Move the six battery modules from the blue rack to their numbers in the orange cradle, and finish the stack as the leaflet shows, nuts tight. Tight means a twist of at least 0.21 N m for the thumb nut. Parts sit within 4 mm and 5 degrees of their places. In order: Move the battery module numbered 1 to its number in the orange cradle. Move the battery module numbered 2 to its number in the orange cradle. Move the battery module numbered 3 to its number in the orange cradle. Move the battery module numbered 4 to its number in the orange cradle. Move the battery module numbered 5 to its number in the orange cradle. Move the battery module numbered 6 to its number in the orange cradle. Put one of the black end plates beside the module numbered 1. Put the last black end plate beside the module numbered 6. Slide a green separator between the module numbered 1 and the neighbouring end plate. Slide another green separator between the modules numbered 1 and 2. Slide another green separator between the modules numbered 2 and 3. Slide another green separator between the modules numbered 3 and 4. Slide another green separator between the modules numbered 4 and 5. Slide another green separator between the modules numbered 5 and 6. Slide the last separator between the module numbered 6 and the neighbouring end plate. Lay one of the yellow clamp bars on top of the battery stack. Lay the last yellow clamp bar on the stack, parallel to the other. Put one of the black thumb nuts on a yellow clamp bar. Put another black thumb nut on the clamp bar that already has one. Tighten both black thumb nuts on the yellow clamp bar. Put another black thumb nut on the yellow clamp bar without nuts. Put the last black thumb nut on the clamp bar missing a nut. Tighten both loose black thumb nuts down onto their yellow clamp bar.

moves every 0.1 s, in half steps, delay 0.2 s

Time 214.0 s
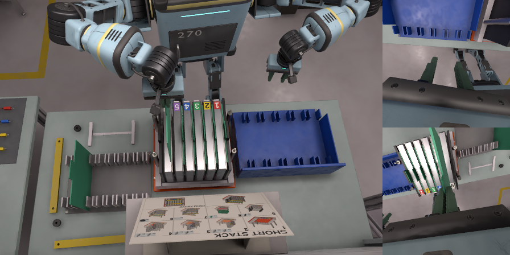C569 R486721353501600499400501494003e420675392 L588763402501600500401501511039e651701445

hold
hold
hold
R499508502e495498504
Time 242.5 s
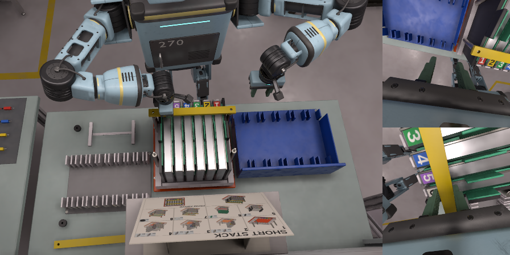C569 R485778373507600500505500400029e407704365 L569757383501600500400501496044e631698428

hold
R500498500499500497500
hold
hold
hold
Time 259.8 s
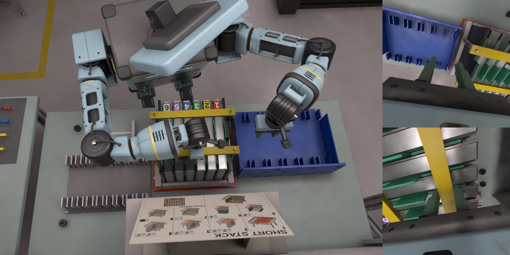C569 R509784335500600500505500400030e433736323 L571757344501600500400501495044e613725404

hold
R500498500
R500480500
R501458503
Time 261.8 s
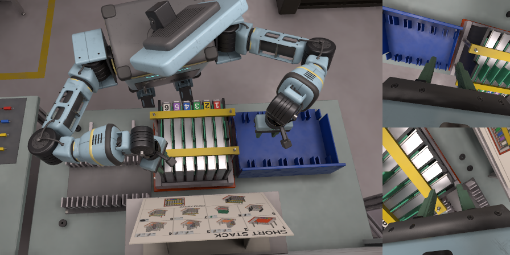C569 R476776318527596490466500406044e384741328 L571757344500600500400500495044e613725404

R420566467495504488500e407528560
R423568466496506486500
R426570465496506486500
R430576461495508488500
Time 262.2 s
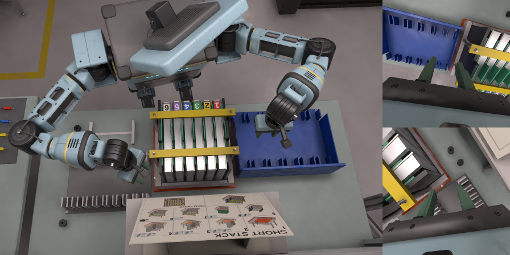C569 R459790311534593485463499407044e364748341 L571757344500600500400500495044e613725404

R445576458494512490500
R463576458494516490500
R489570460497518494500
R518558466497520496500
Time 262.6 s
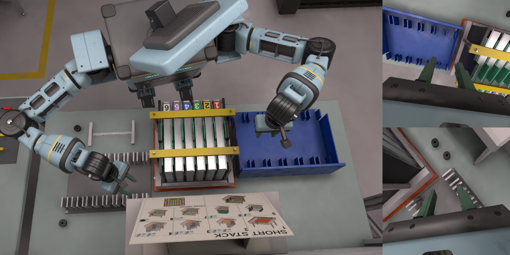C569 R445806302541589479456499410044e355754351 L571757344501600500400500495044e613725404

R552546471500524500500e547526457
R578538476503526504500
R594530477502526505500
R596532481503526506500
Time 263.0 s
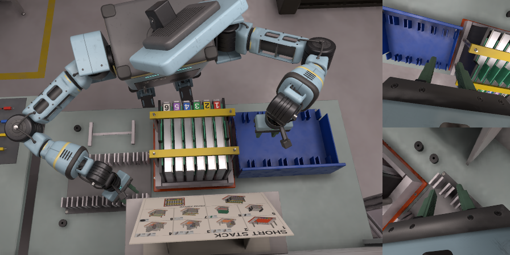C569 R451818295539588472443500418044e365760343 L571757344501600500400501495044e613725404

R590540484504526505500
R573546486503522504500
R544548489503516504500
R518542491e531516493
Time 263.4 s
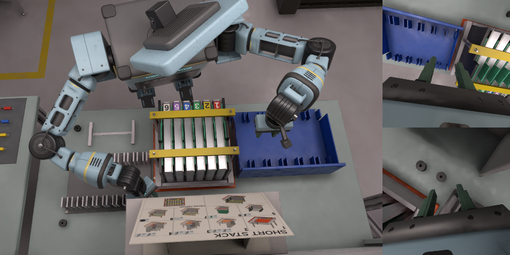C569 R471826291530590469428500430044e384768333 L571757344501600500400501495044e613725404

R504526497500502500500
hold
hold
hold
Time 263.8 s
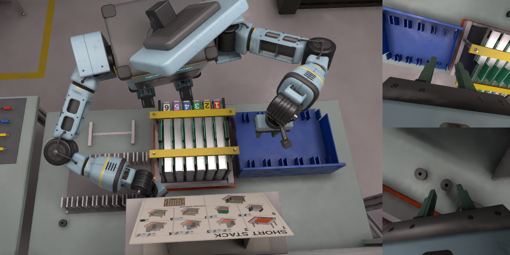C569 R475834289528591468425500434044e388770332 L571757344501600500400501495044e613725404

R504512493
R507526488
R508532489
R508530489
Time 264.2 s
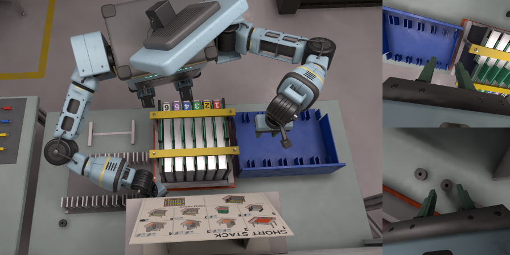C569 R476835289528591468425500434044e390772332 L571757344501600500400501495044e613725404

R510528489
R507526490
hold
R500504500
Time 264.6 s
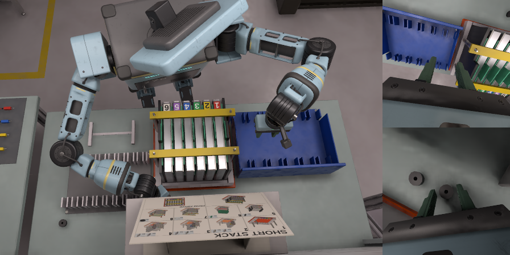C569 R478842286528591468425500434044e393775332 L571757344501600500400501495044e613725404

R500500500
R500500500500502500460
R500500500500502500460
R500500500500500500460
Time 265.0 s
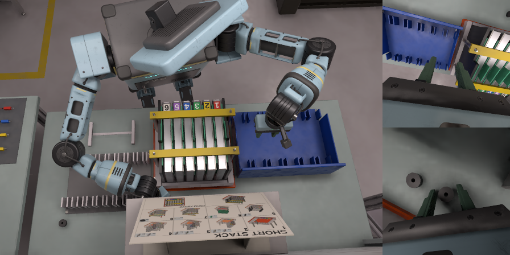C569 R478843286528591468424500435042e394775332 L571757344501600500400501495044e613725404

R500500500500500500471
R499496502
R494478508
R488456514
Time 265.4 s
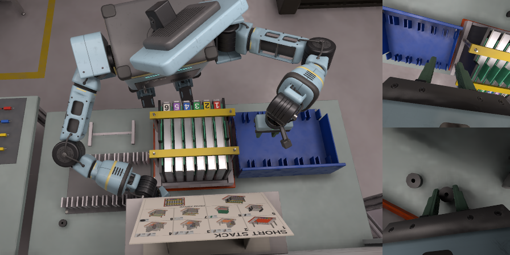C569 R478843286528591468424500435029e393775332 L571757344501600500400501495044e613725404

R487446516e475470496
R488448514500498500500
R483448511498494499500
R469448511498488499500
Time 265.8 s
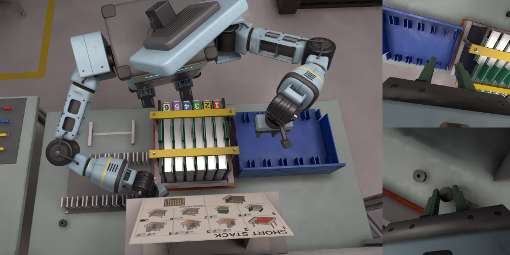C569 R475833289528591468425500434029e388770332 L571757344500600500400500495044e613725404

R442450515497482496500
R419456516496478495500
R405462518497474494500
R407468519497474494500
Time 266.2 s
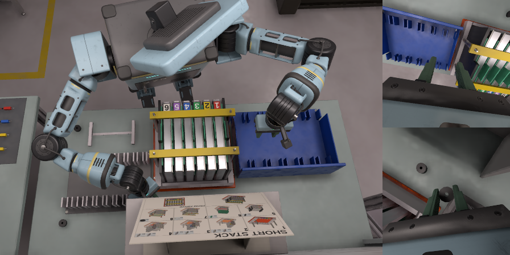C569 R464822292533589469433499426029e374764337 L571757344500600500400500495044e613725404

R422472520497478496500
R442472519499480497500
R466462521500482500500
R483454523501486503500e482468513
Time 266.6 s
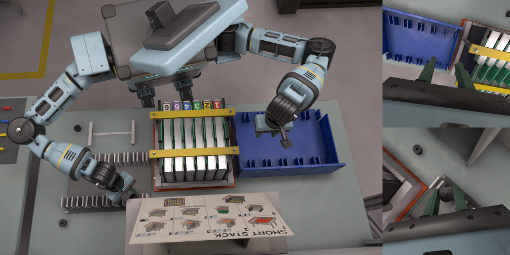C569 R447815296541587473447499415029e358757348 L571757344500600500400500495044e613725404

R496448525503488504500e491470504
R504444522503490504500
R519442519
R535436519
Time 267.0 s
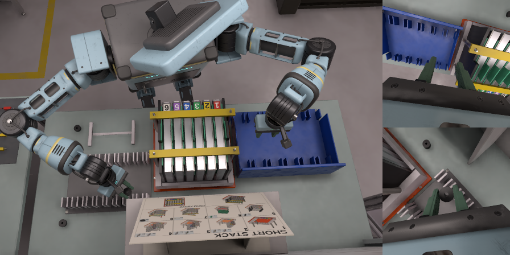C569 R445804301541588478455499411029e355752350 L571757344500600500400500495044e613725404

R553432523
R568426529
R578428532
R584432533
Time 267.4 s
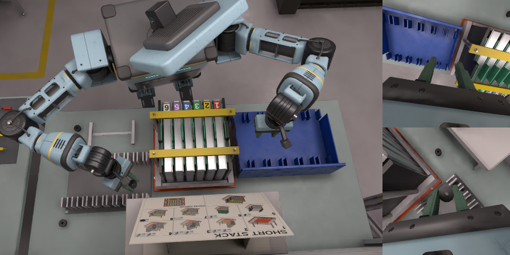C569 R456790307541588478455499411029e361749344 L571757344501600500400501495044e613725404

R588442535502500501500e577474443
R594450536e588468445
R599462534501500503500
R603472532
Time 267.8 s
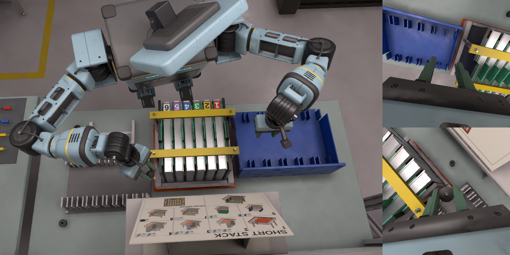C569 R475777314541589479455500411029e377743332 L571757344501600500400501495044e613725404

R604486530
R607496529500500500500
R607500529e614486481
R609500530502500501500e612482489
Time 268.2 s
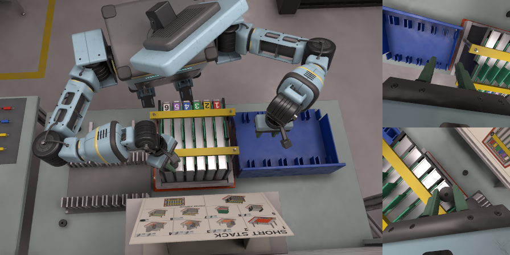C569 R497773321540589480455500411029e401740323 L571757344501600500400501495044e613725404

R609494530
R609492530
R606484531500500500500
R603484532499500502500
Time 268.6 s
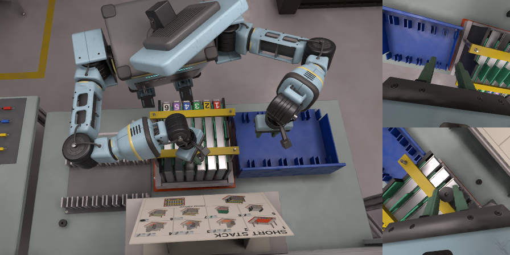C569 R521773327539590481455501411029e426737322 L571757344501600500400501495044e613725404

R597492531e601482528
R591502530500500500500e588488530
R565514523
R543522516
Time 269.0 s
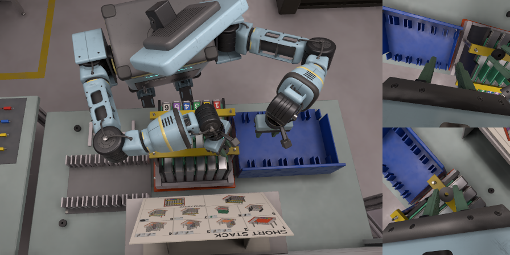C569 R542771334538591481455500411029e447734328 L571757344501600500400501495044e613725404

R520516506
hold
hold
hold
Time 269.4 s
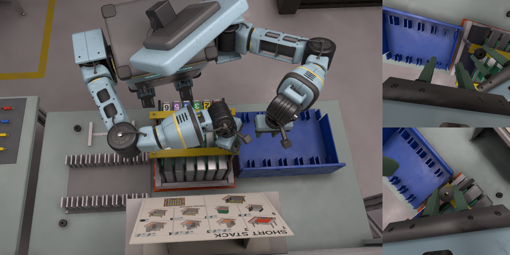C569 R548774336538591481455501411029e453735330 L571757344501600500400501495044e613725404

hold
R500504500
R499510502
R499510502
R500508500
